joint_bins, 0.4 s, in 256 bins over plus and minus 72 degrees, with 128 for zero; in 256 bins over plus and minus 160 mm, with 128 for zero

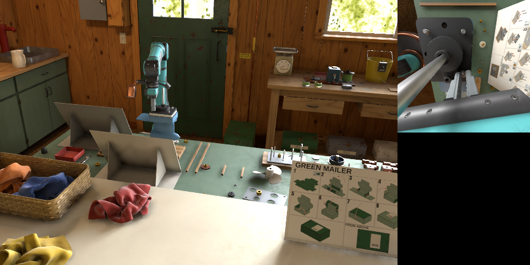R joints -15 -4 96 0 87 92, 604 142 284, 1 0 -100, 97 23 1, 12. Base. Camera 2323 780 967, -89 -20 -41, -22 97 2

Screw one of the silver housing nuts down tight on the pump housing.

128 128 128 128 128 158 17 128 128 128
